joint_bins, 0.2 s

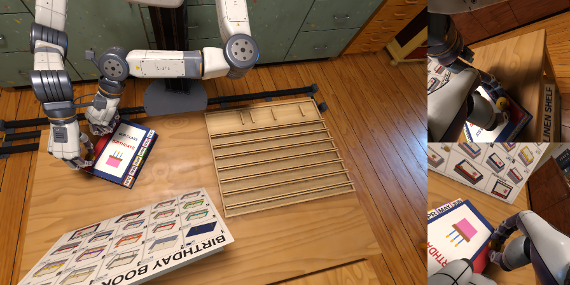R joints 45 14 -40 86 17 -82 34, 656 -84 67, 0 0 -100, 100 6 0, 18, tips 15 30 124, 24 63 125, 6 62 125, -10 43 56, -22 42 51. L joints 67 20 -82 99 41 -67 48, 541 -57 67, 1 0 -100, -83 56 0, 30, tips 15 -24 124, 24 -69 125, 7 -69 125, -10 -40 66, -21 -39 59. Torso joints 657. Base. Camera 815 269 656, -40 3 -92, -11 99 8

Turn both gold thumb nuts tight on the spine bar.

128 127 128 128 128 128 128 11 127 120 131 129 133 130 128 131 129 129 128 128 128 128 128 128 128 128 128 128 128 128 80 128 128 128 128 128 128 128 128 128 128 128 128 128 128 128 128 128 128 128
